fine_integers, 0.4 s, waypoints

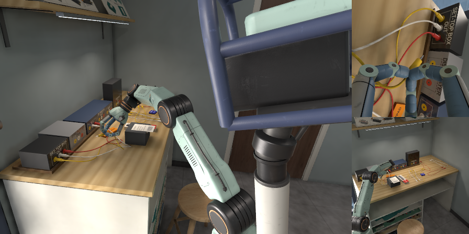R 541 -354 87, 53 45 -72, 85 -27 45, 1, tips 0 -10 133, 5 3 130, -8 6 133. Base. Camera 157 496 569, 5 -92 -39, -99 -9 7
54064,-35441,8693,22135,18969,11699,65,0,-963,13301,456,266,13001,-811,596,13334,0,0,0

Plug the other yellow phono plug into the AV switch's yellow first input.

58835,-43772,6948,24055,11763,10904,132,0,349,12301,-873,-547,11863,990,-604,11615,-48,-15,0
